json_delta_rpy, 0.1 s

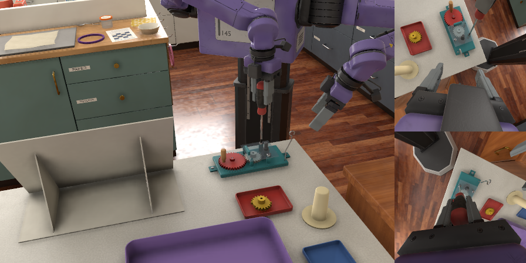R 337 131 197, 0 2 -100, 32 95 2, 30. L 345 290 168, 6 -49 -87, -99 -12 0, 80. Base. Camera 1338 429 730, -76 -39 -52, -43 90 -6

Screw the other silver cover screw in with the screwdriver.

{"right": {"position": {"x": 0.5, "y": 0.1, "z": 0.0}, "rotation": {"roll": 0.0, "pitch": 0.0, "yaw": -4.1}, "grip": 0.21}}
